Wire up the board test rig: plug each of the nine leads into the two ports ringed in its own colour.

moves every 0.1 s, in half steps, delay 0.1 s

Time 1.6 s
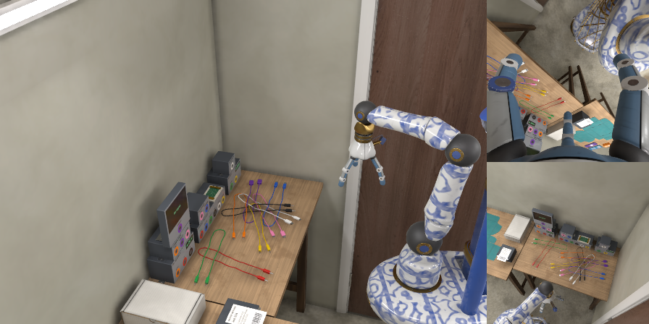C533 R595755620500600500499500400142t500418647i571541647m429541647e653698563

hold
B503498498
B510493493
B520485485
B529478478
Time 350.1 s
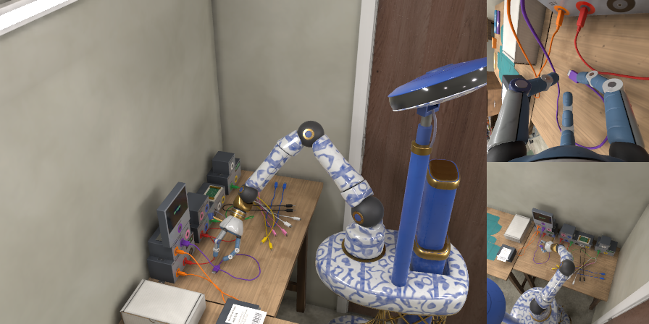C533 R466824600455567441540574553033t500475647i522512647m479512647e553727647

R486524483500476500500
R483532480500470500500
R484530484500472500500
R489528487500482500500
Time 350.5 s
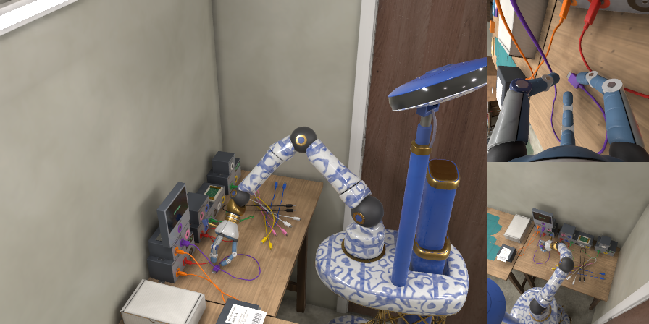C533 R464829596465567434531574559032t500476647i521512647m479512647e547732646

R495524491
R499518496
R500512500
R500508500
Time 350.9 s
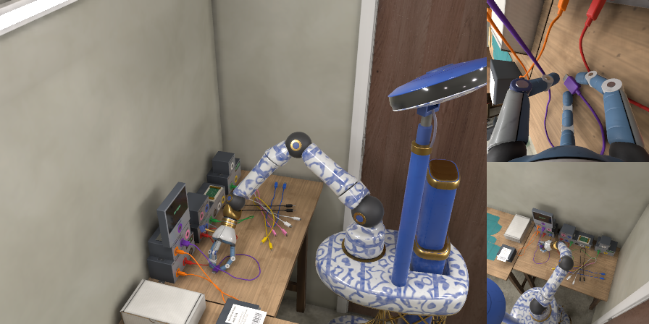C533 R463833595469567433528574561031t500476647i521510646m480511646e542737645

Re502506508
Ri500504501
Rm500504501
Rt500503500i497502501m502502501
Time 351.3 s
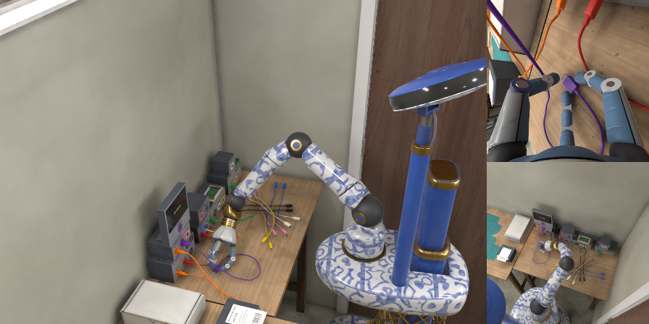C533 R463834595469567433528574561030t500476647i520509646m480509646e542738646

Rt500505500i495501501m504501501
R499506496t500505500i495500501m504500501
Rt500505500i494500500m505500500
Rt500505500i494500500m505500500
Rt500505500i499502500m501503500
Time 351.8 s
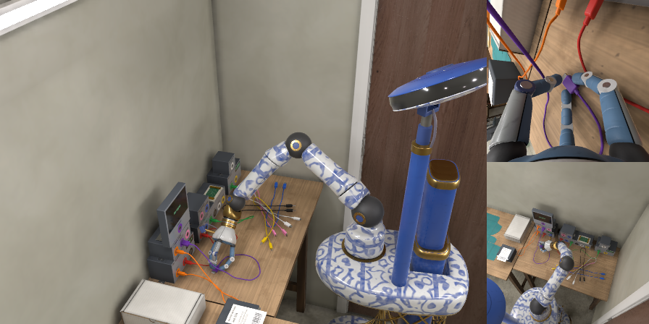C533 R463834595469567433528574561021t500482647i517506647m483507646e542738646

Rt500505500i499503500
Rt500505500
Rt500505500
Rt500505500
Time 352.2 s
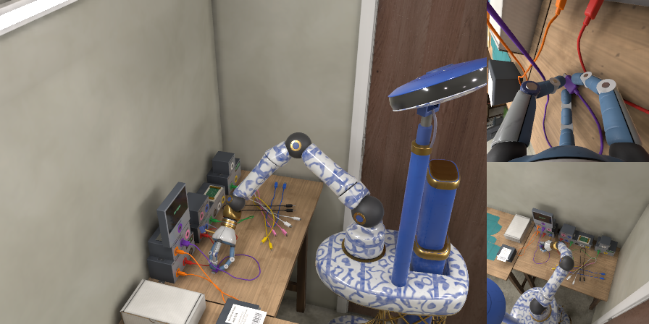C533 R463834595469567433528574561016t500488647i516506647m483507646e542738646

Rt500505500
Rt500505500
Rt500505500
Rt500504498i494500498m505500499
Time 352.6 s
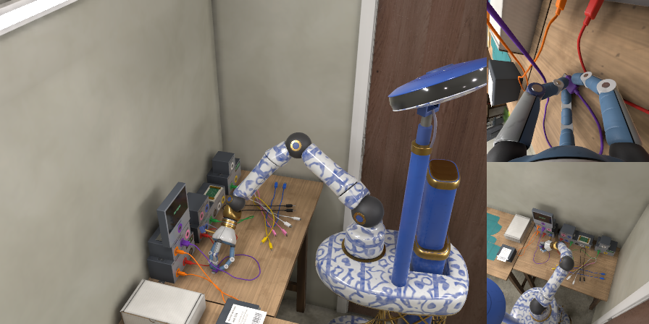C533 R463834595469567433528574561012t500493647i516506647m483507646e542738646

Rt500510494i485495494m513495495
Rt500515490i478490488m520491489
Rt500516490i477490487m521490488
Rt500514491
R502504499
R502506499
R502508499
hold
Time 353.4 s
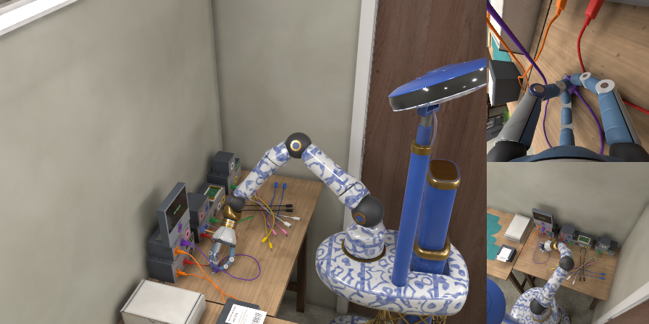C533 R463834595468567433528575561007t500497645i515505646m484506646e542738647

hold
R500508500
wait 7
R502500499
R502492499
R503482501
R504474505
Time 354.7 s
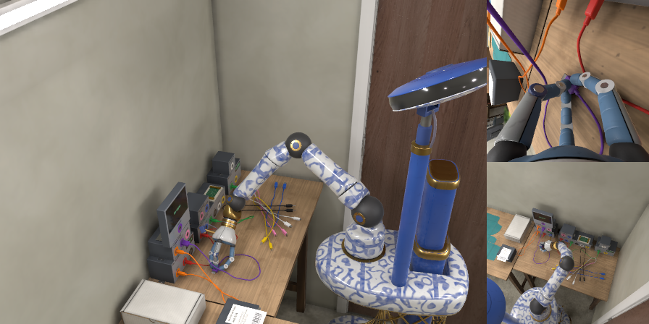C533 R463834595469567433528574561006t500498644i514505646m484505646e542738646

R502470508
R502470508
R502474506
R503482503
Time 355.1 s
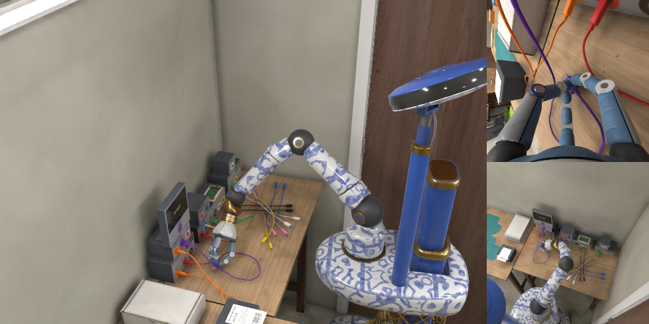C533 R463828596469567433528574561006t500499644i514505646m484506646e545734645

R501490502
hold
hold
hold
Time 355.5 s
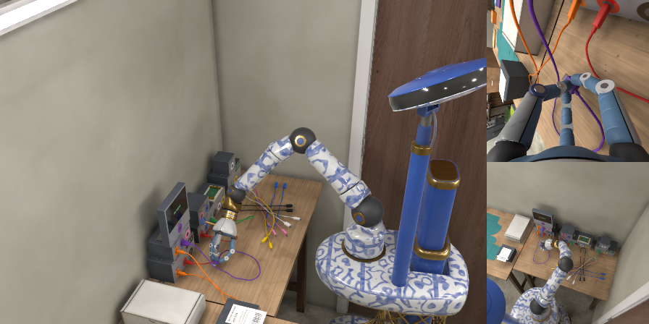C533 R464826597469567433528574561006t500499644i514505646m484506646e546732645

R501494502502506499500
R502488506505514496500
R502488508509522495500
R503494510511528494500
R504500511512536492500
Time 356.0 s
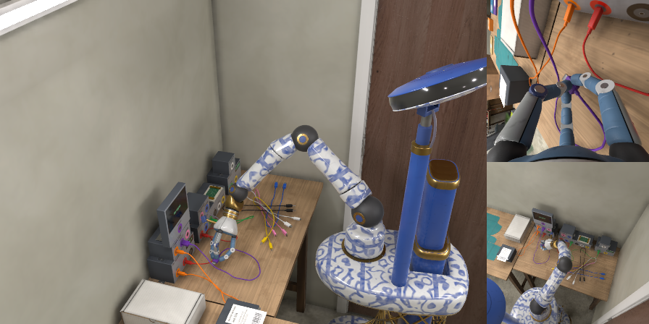C533 R464824598464570438535572560006t500499644i514505646m484506646e548728642

R506502513513540489500
R504504513515544487500
R503504516513546488500
R501506516509546489500
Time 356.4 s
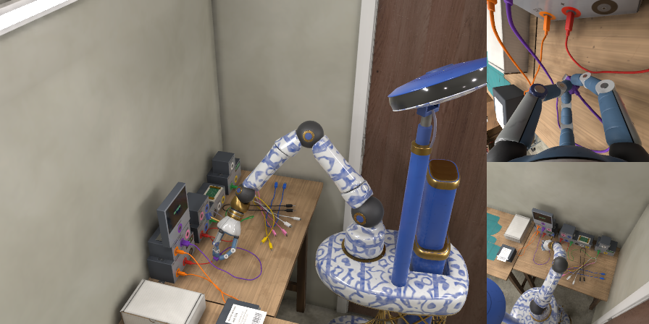C533 R464825601454577456556563554006t500499644i514505646m484506646e551720634

R501506516506546492500
R499508515505546494500
R497508516501546497500
R495508516501546502500
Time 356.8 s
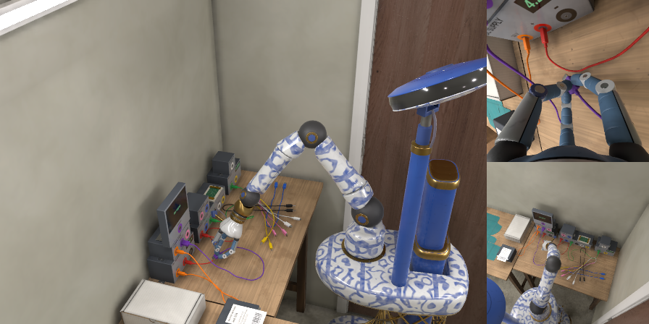C533 R464826605448582476574558534006t500499644i514505646m484506646e552715625

R495510518499546504500
R493510519500546506500e493512519
R491510519501546508500
R491508518501540508500
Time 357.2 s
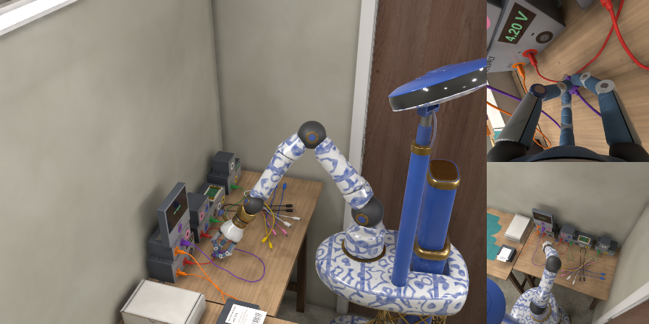C533 R463828609441580494580560507006t500499644i514505646m484506646e551716627

R491510518501534508500
R490508516502528506500
R492508513502522506500
R493506511501514504500
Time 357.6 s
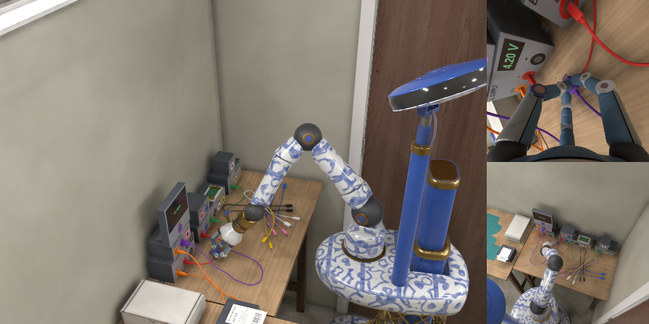C533 R460830613437577510576564488006t500499644i514505646m484506646e548720628

R495506510501508502500
R496504508
hold
hold
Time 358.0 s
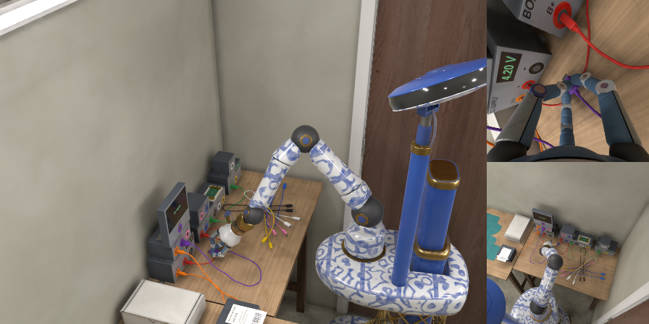C533 R459831615436576515574566483006t500499644i514506646m484506646e546721629

hold
R498506501
R498512501
R498512501
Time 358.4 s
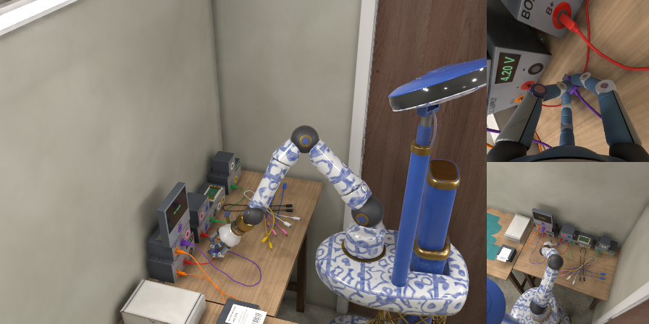C533 R459832616436575515574566483006t500499644i514506646m484506646e546722629

R498508501t500508495i483493491m516493492
Rt500503499i494497498m506498498
Rt500499500i501500500m499500500
Rt500499500i501501500
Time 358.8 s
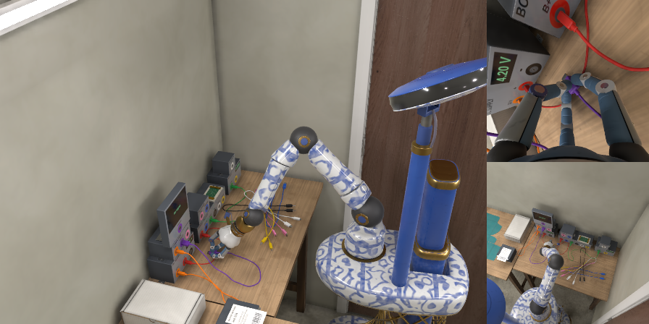C533 R459833616436575515573566483008t500499644i515506647m484506646e545723630

Rt500499499i501501499m499501499
Rt500498499i501502499m499501499
Rt500492500i504504500m495504500
Rt500481502i508507500m492507501
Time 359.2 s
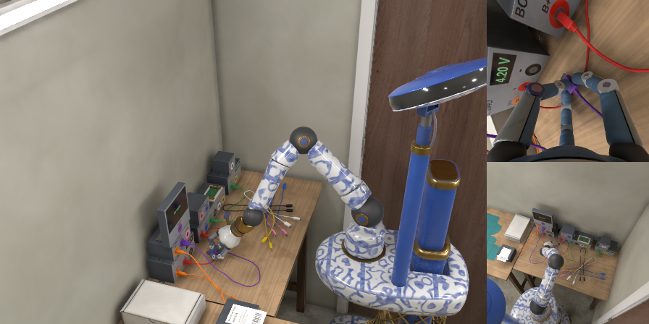C533 R459833616436575515573566483012t500496644i517506646m482507646e545723630

Rt500478502i508508500m494506501
Rt500487502i507508501m497505501
Rt500497501i504507502m497505501
Rm497505501
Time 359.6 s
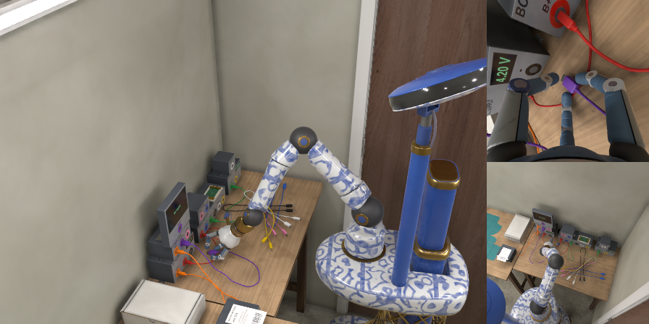C533 R459833616436575515573566483032t500476646i521510645m478511646e545723630

R503500501i502506502m497506501
R502500499i502506502
R504500499i502505503m497506502
R510502499501500504500i502505503
R520502498503500510500
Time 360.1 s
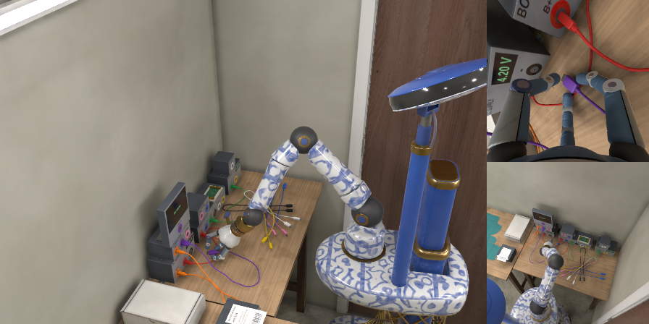C533 R459832616436575515573566483033t500477647i521512646m477513646e545723630

R524504497502498514500i501505502m497505501
R525504494502498514500m498506501
R525506494502498514500
R525506494502498514500i503505501
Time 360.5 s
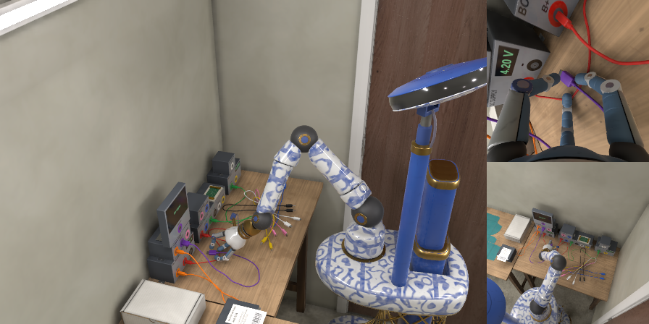C533 R463832615429568516567573485032t500477647i518511647m475513647e546724634

R520506496m500507501
R514506498m502507501
R510504499i506506502m505508500
Rm508508500
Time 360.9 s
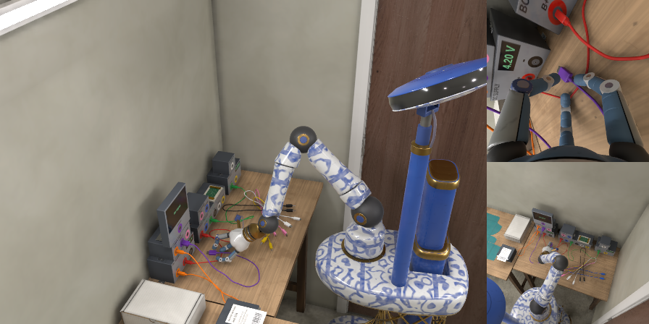C533 R465833614425564517562577486031t500477647i517510646m473510647e545726637

Ri507507503m509508500
Rm510508500
Ri507508503m511509499
R503500501m511509498
R501496502i507509502
R501490502m510509498
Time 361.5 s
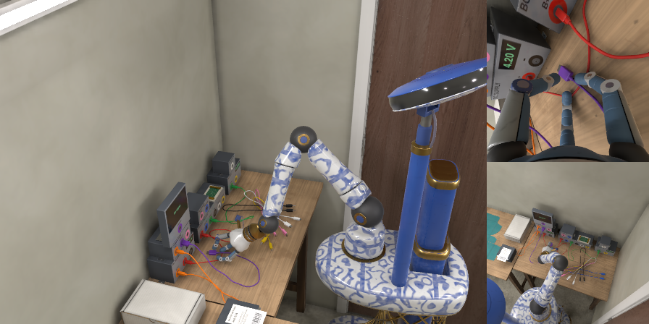C533 R465832613425564516563577486030t500477647i519511647m479511648e545726636

R503488501m508507498
R505490503m506506498
Ri502501500m503503498
R500496500i498497499m495495500
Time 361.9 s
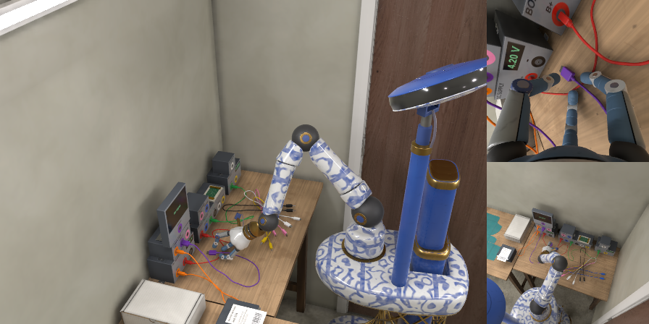C533 R465830614425565516563576486034t500477647i524518648m487519646e547724636

Ri496494499m494494501
Ri495494499m494494501
Rm497497501
R496500501t500499500i499499499m498499500
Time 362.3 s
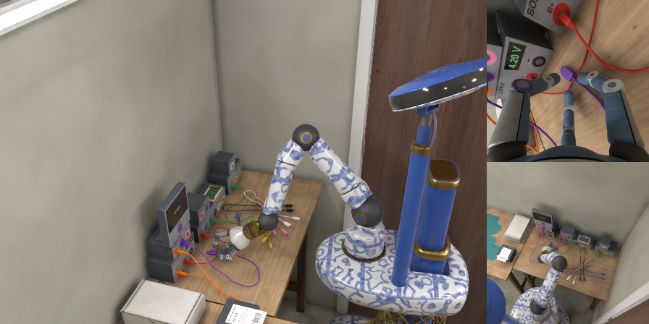C533 R465830614426565516563576486030t500477647i521513647m482512646e547724635

R483502505499492492500
R469502508499484484500m499500500
R461500510498480480500
R461500510496480480500
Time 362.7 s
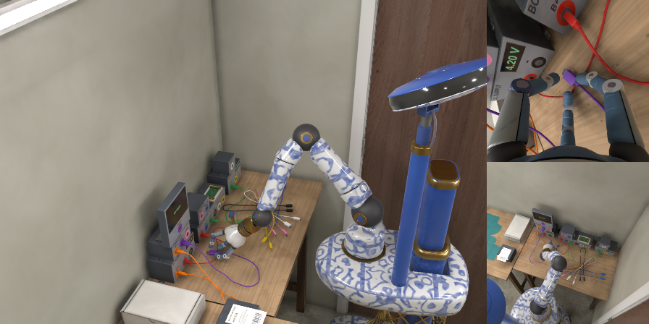C533 R461831615430570511570571491031t500476647i520512646m480512646e548723635

R475502506
R490506501499496496500
R500510500
R500512500
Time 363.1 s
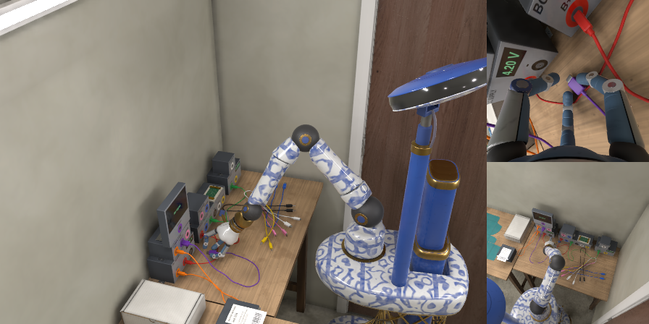C533 R457832616434575505575566495031t500476647i520512646m480511646e547722632

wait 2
Ri500501501
hold
R500502500t500503500i499500501m502500501
R500504500t500505500i496499501m504499501
R500508500t500505500i496499500m504498500
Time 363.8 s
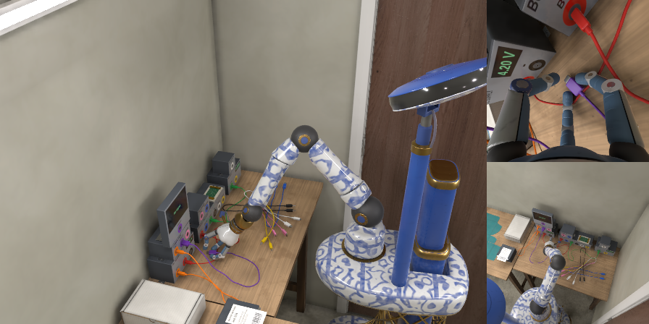C533 R457833616434575505575566495029t500477647i520511646m480511646e546723633

R500508500t500505500i495499500m505498500
R500508500t500505500i498500500m502500500
Rt500505500i500502500m500502500
R498508501t500505500
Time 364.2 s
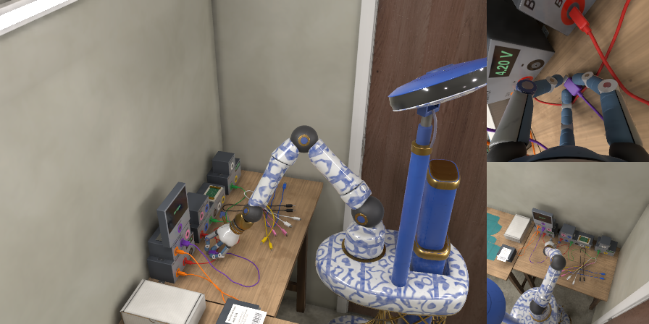C533 R457833616434575505575566495019t500483647i517507646m483507646e546724633

Rt500505500
Rt500505500
R497506499t500505500m500504501
Rt500505500
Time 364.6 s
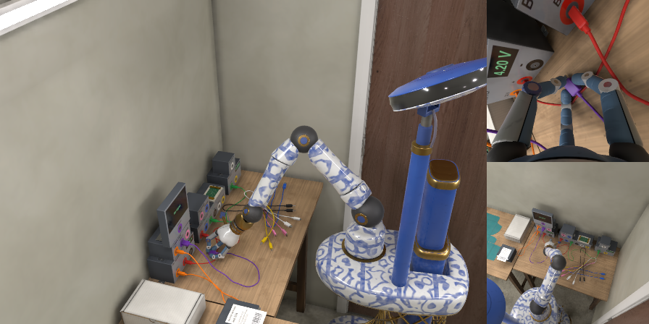C533 R457834616434575505575566495015t500489647i517506645m483506645e545724634

Rt500504497i496501499m505501499
Rt500507496i491499498m509498498
Rt500506496i492499498m508499498
Ri492499498m508499498
Rt500506497i491499497m509498497
Rt500507497i490498496m510498496
R500498500i489497496m511497496
R500490500t500508496i488497495m512497495
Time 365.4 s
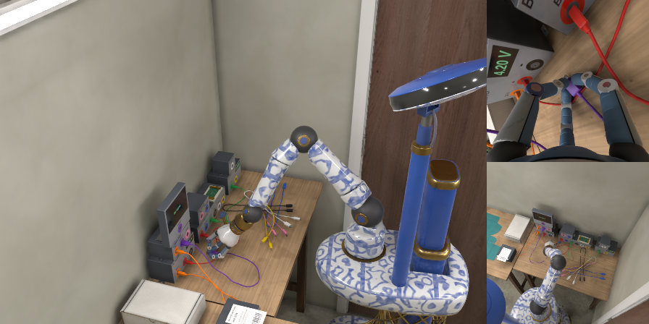C533 R457834616434575505575566495011t500494645i516506645m485506645e545724634

R502482499t500508496i487496494m513496494
R506474498i486495493m514495493
R506470500t500506496i485494492m515494492
R506470500t500506496i484494492m516493491
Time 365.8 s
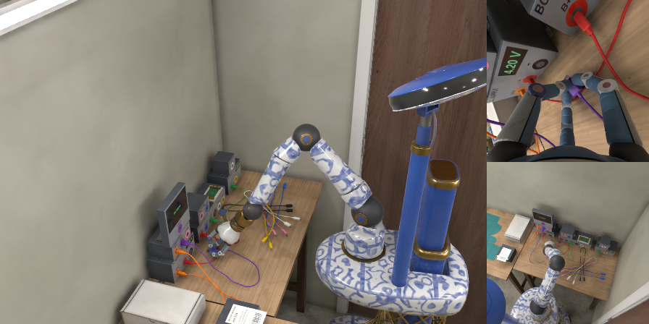C533 R458830615434575505575566495008t500498644i516506646m485506646e547722632

R506476500t500507496i483493491m517493491
R504482501t500507496i482493490m518492490
R503490501i481492489m519492489
Rt500508495i480492489m520492489
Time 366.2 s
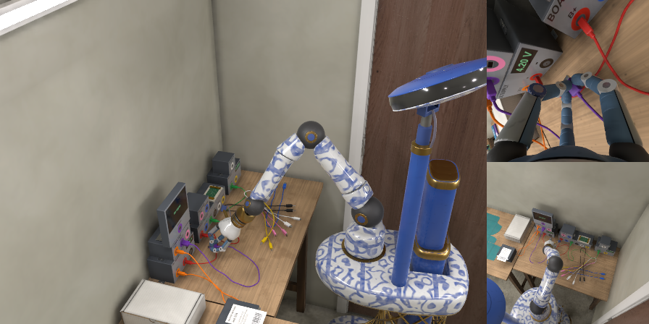C533 R459825615434575505575566495007t500499643i516506645m485506646e551717629

hold
hold
R502516499500500487500
R502528499500500479500
R497526497500498485500
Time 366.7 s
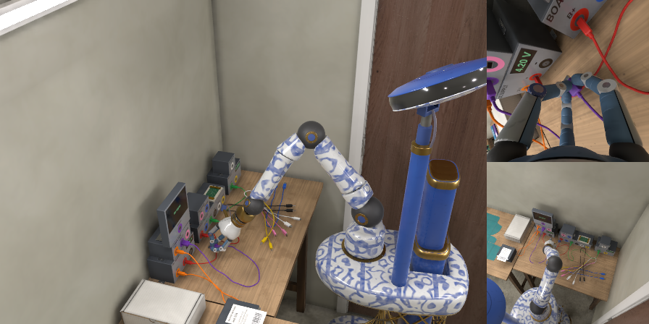C533 R459827616437577505577563495006t500499643i515506645m485506646e550717626

R498524501498500494500
R503520503
R502514499500500500500t500505497i485494492m515494492
Rt500502499i495498498m505498498
